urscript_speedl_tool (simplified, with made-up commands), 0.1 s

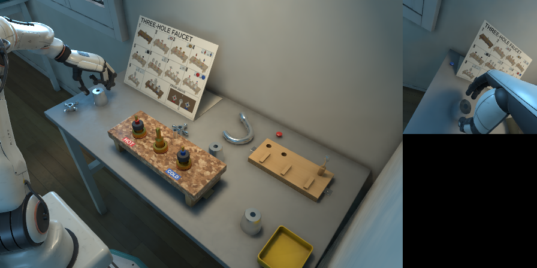R -428 700 987, 0 100 0, 85 0 52, 63, tips 22 24 176, 34 108 178, 9 109 178, -14 57 93, -30 56 84. Base. Camera 777, 0 70 71, 100 1 0

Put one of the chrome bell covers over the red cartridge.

speedl(in_tool([-0.002, 0.001, 0.025, 0.00, 0.00, 0.00]), a=5)
rq_move(137)
set_thumb([0.000, 0.000, 0.000])
set_index([0.000, 0.000, 0.000])
set_middle([0.000, 0.000, 0.000])
set_ring([0.000, 0.000, 0.000])
set_little([0.000, 0.000, 0.000])
set_base([0.000, 0.000, 0.00])
